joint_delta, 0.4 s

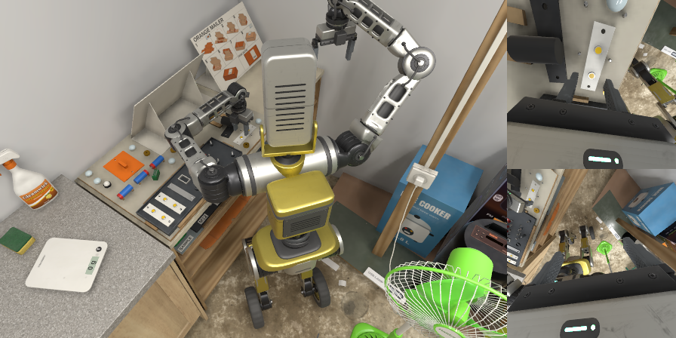R joints 164 43 -122 89 -39 115 -137, 317 -250 438, 0 0 -100, 0 -100 0, 110. L joints 79 20 -79 86 -101 96 13, 474 53 60, 0 0 -100, -78 -62 0, 48. Torso joints 377. Base. Camera -552 229 1088, 61 -13 -78, -27 -96 -6

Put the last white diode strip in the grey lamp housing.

L474501487493485473489500
